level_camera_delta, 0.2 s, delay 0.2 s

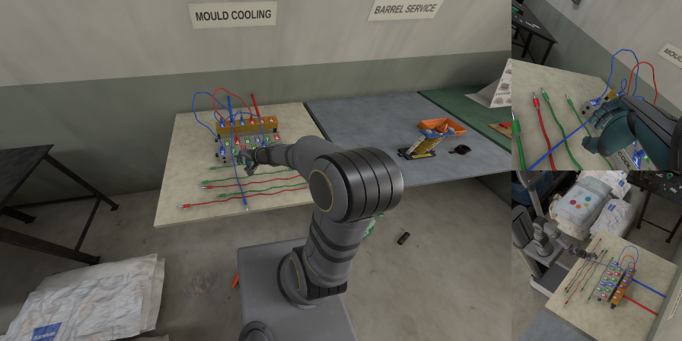R -52 540 457, -24 97 6, -56 -19 81, 22, tips 12 22 104, 20 56 105, 5 56 105. Base. Head -9 52. Camera 674, 0 78 62, 100 0 0

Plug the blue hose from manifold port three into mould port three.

R501514478501465479499t500500500i500500500m500501500 B500500500
